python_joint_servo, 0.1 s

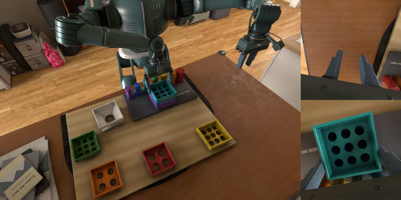R joints 111 12 -110 117 -94 68 -87, 372 13 99, 25 5 -97, 19 -98 0, 100. L joints 110 70 -96 103 -81 101 -141, 424 369 196, 1 1 -100, 10 -100 -1, 33. Torso joints 335. Base. Camera 913 -119 683, -63 9 -77, 21 98 -5
right.servo_j([1.931, 0.218, -1.914, 2.034, -1.636, 1.192, -1.519])
right.gripper.move(0.100)
left.servo_j([1.913, 1.226, -1.672, 1.803, -1.415, 1.757, -2.461])
left.gripper.move(0.033)
torso.move(0.335)
base.move(0.000, 0.000, 0.000)

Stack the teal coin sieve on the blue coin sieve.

right.servo_j([1.929, 0.219, -1.915, 2.036, -1.640, 1.189, -1.517])
right.gripper.move(0.110)
